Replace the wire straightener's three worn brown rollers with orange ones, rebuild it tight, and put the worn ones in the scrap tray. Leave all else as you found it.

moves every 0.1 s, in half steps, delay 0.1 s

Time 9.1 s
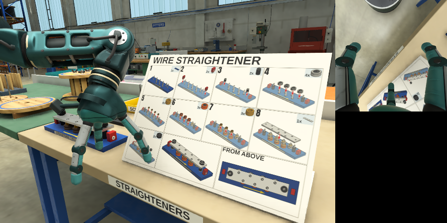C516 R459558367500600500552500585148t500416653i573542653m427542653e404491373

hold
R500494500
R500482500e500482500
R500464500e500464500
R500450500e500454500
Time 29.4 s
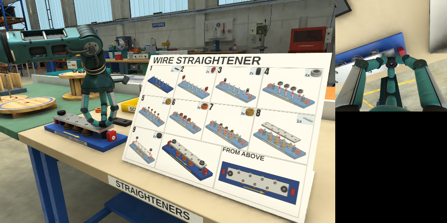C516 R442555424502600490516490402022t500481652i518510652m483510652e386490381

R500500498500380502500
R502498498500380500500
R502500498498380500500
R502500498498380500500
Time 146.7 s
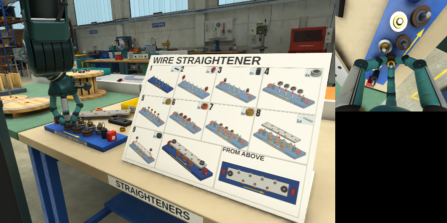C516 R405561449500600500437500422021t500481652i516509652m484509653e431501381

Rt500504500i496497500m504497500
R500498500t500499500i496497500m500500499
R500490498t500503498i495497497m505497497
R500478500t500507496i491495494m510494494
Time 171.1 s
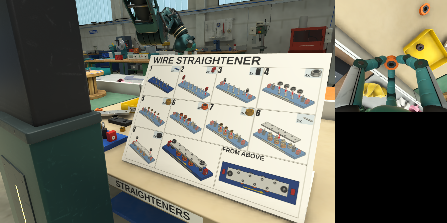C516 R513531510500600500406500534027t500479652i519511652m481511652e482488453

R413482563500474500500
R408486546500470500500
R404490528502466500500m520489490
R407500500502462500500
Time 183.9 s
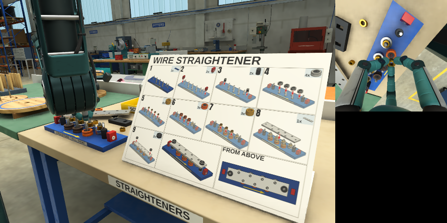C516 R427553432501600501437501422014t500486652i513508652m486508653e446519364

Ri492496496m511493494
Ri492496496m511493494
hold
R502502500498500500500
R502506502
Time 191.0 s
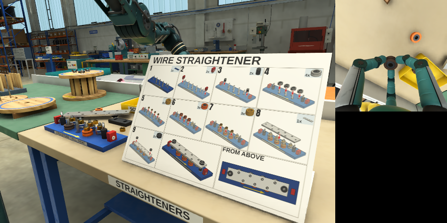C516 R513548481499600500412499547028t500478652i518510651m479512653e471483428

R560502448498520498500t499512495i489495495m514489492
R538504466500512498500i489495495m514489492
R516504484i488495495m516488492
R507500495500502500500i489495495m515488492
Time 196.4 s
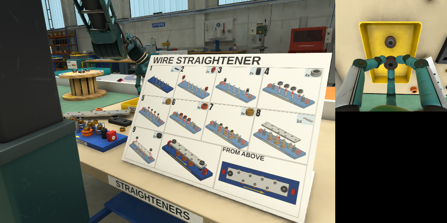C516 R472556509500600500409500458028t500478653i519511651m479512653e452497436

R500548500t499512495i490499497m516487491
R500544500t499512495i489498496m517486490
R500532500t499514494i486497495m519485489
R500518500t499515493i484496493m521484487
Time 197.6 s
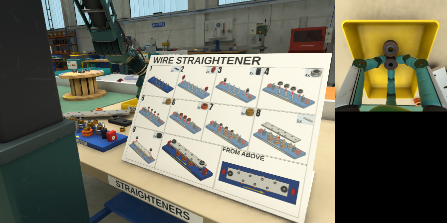C516 R473568509500600500409500458028t500478652i519511652m480512652e452495438

Rt499512495i489499496m516486491
Rt499512495i489499496m516486491
Rt499510496i491499497m514488492
Rt500504498i496500499m506495497
R500500498500498500500t500499500i501500500m499500500
Rt500499500
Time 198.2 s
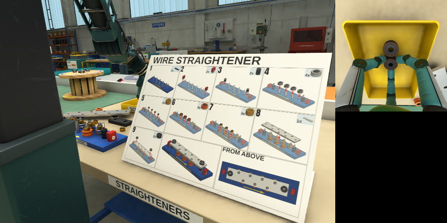C516 R473568509500600500409500458030t500477653i519511652m479512653e452495438

R500500500500500500500t500499500i502501500m499501500
R500494500t500498500i502501500m499501500
R500482500t500495500i504502500m497502500
R500460500t500492499i506504500m494503499
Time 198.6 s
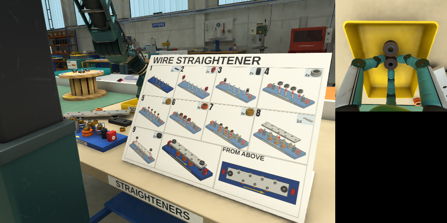C516 R473567509500600500409500458034t500475653i521512652m477513653e452495438

R500440500t500494500m496502500
R506424487t500497500
R514420467
R527440441i501501501
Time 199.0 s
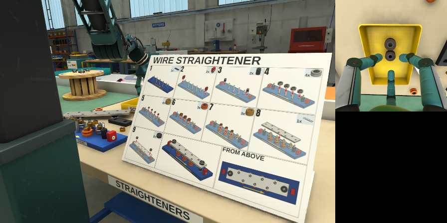C516 R473554508500600500409500458046t500468653i527515652m472516653e452498435

R535470419
R541492404498498500500
R543500402
R541502402
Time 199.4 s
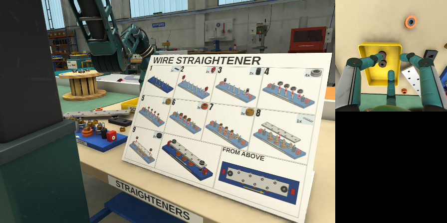C516 R480548491500600500410500457047t500468653i528516653m472516653e454507423

R541504404
R536520415
R530542431
R519550456500498500500
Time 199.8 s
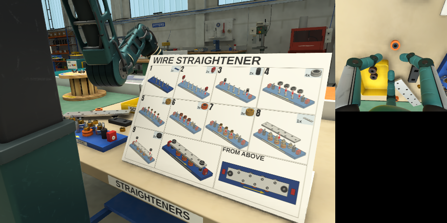C516 R488551473500600500410500457047t500468653i528516653m472516653e455514407

R508544481
R502528496
hold
hold
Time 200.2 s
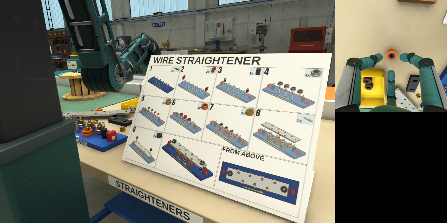C516 R490558469500600500410500456047t500468653i528516653m472516653e454516400

hold
R500512498
R500524498
R500536498
R500540498
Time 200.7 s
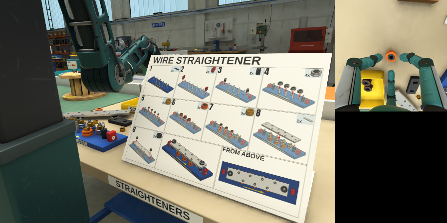C516 R490561469500600500410500456047t500468653i528516653m472516653e454516399

R500538498
R500530500
R500516500500502500500
hold
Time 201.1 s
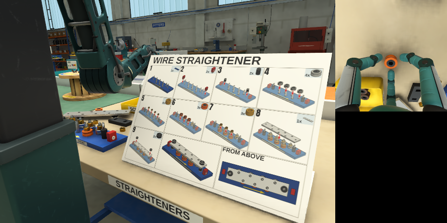C516 R490568468500600500410500456047t500468653i528516653m472516653e454517398

hold
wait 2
R500500500500498500500t500505500i495497500m505497500
hold
Rt500505500i495497500m505497500
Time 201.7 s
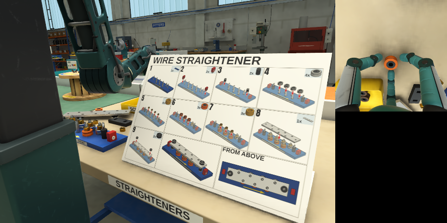C516 R490569468500600500410500457045t500469653i527515653m473515653e454517398

Rt500505500i495497500m505497500
Rt500505500i495497500m505497500
Rt500505500i495497500m505497500
Rt500501499i498499499m502499499
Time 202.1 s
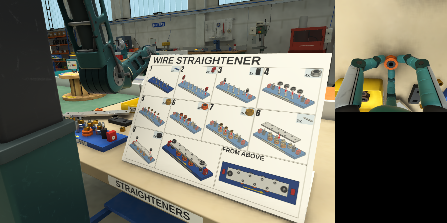C516 R490569468500600500410500456031t500476653i521512653m479512653e454517398

R500498500t500506497i492495496m509495496
R500484500t500512495i485491492m516491492
R498464500t500516493i480488489m520488489
R490434499
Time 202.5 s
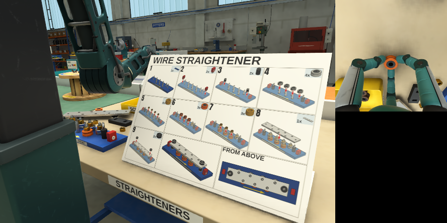C516 R490568468500600500410500456028t500477652i519511652m481511653e454517398

R479416494500498500500
R454418483500492500500
R429438472498488500500
R407464464498484500500
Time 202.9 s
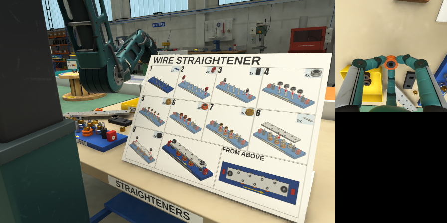C516 R485553467500600501411500454027t500478652i519511652m481511653e453517398

R400486461498482502500
R398498458498482502500
R398500460500482502500
R396500460500482502500
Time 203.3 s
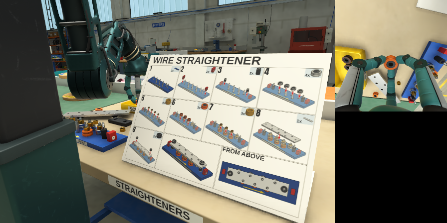C516 R466548459500600500417500444027t500478652i519511652m481511653e448518390

R396502460500482502500
R396502460498482500500
R396502460498482500500
R396500460500482502500
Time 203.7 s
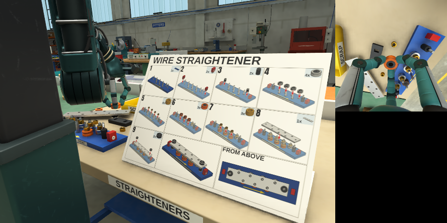C516 R445548451501600500425501434027t500478652i519511652m481511653e447519382

R398502460500484502500
R402506461498484502500
R409510466498484502500
R438522477
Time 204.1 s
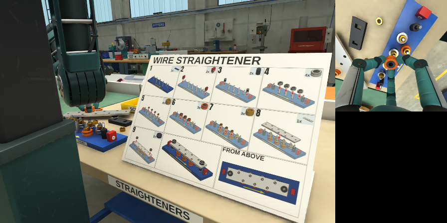C516 R424548443501600500433501426027t500478652i518511652m481511653e446519381

R471530491500494502500
R492524497
hold
hold
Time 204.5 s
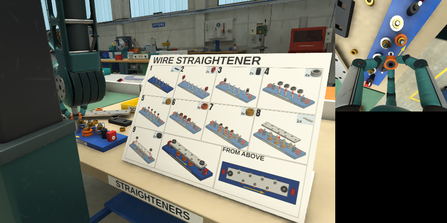C516 R416553440501600500437501422027t500478652i518511652m481511653e446519381

hold
hold
hold
R500504500
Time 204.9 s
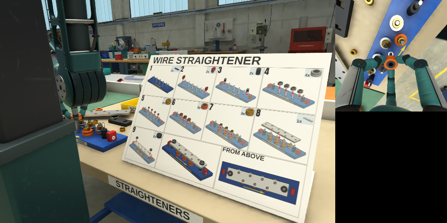C516 R416553440500600500437500422027t500478652i518511652m481511653e446519380

R500508502500502502500
R500512500
R500514500
R500518500
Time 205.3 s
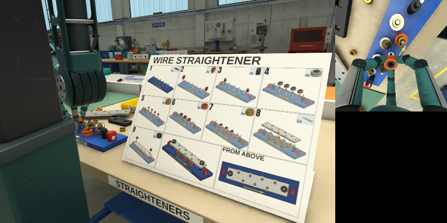C516 R416555440499600500437500423027t500478652i518511652m481511653e446519380

R500522500
R500530500
R500534500
R500532500
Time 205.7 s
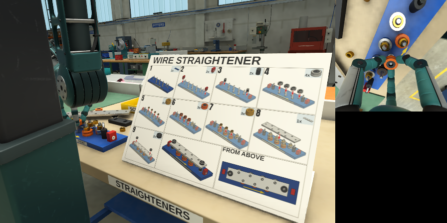C516 R416559440499600500437500423027t500478652i518511652m481511653e447519379

R500526500
hold
R500504500
hold
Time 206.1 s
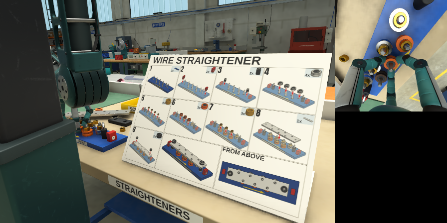C516 R416565440499600500437500423027t500478652i518511652m481511652e448519378

hold
Rt500507497i490494495m510494495
Rt500499500i499500500m501500500
Ri501500500m499500500
R500500500t500499500i501501500m499501500
R500490500t500498500i502501500m499501500
R500476500t500498500i502501500m498501500
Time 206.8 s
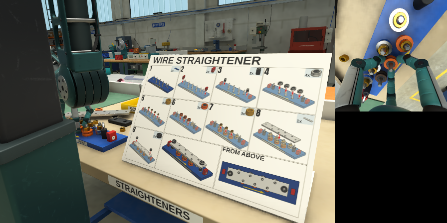C516 R416564440499600500437500423032t500475652i520512653m479512653e448519378

R500452500t500495500i505503500m495503500
R498432504t500497500
R478432518t500498500m497502500
R458448534
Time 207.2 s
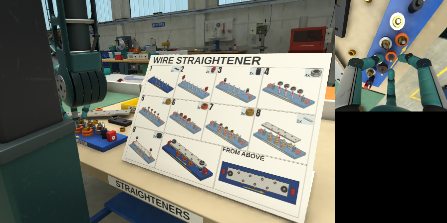C516 R415554441499600500437500423041t500471652i525514653m475515653e446519380

R447490542
R449530543
R469558527
R489566509t500499500
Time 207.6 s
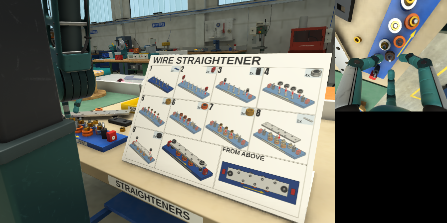C516 R405554449500600500437500423042t500471652i526515653m474515653e438518389

R500556498
R502538498
R500520500
hold
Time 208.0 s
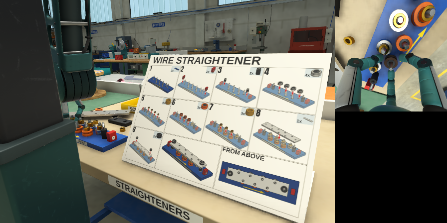C516 R405564449500600500437500423043t500470652i526515653m474515653e438518389

hold
hold
hold
hold
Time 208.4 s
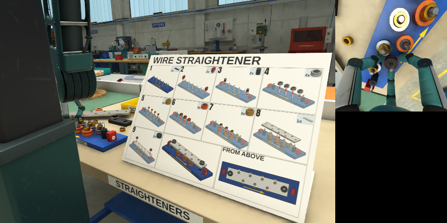C516 R405564449499600500437500423043t500470652i526515653m474515653e438518388

Rt500505500i495497499m505497499
hold
Rt500505500i495497500m505497500
Rt500505500i496498500m504498500
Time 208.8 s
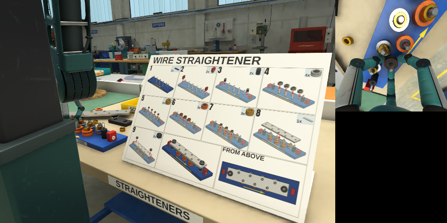C516 R405564449499600500437500423034t500474652i522513652m478513652e439518388

Rt500505500i496498500m504498500
R500500500500498500500t500502499i496498498m504498498
Rt500508496i489494494m512493494
R500498500500500500500t500513493i483490490m518490490
R500484500t500515493i482490490m519489490
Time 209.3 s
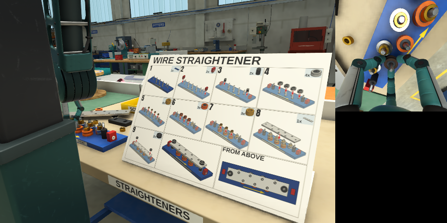C516 R405564449499600500437500422030t500476652i520511652m480512652e439518388

R500466500
R500438500i483490491
R506420503
R530432521500506498500
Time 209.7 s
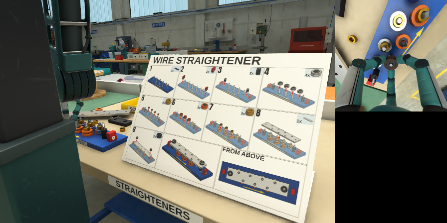C516 R405558449499600500437500422028t500477652i519511651m480511652e438518389

R558460541498514498500
R580484555498518500500
R588494562500518500500
R590498562500518500500
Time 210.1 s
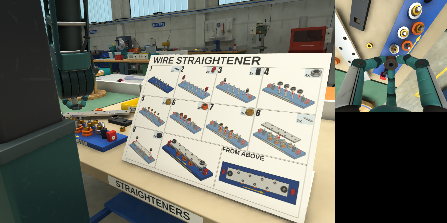C516 R415548456500600500431499427028t500477652i519511651m480511652e437517394

R588500562500520498500
R588500562500520498500
R588500562502520498500
R590500562502518498500
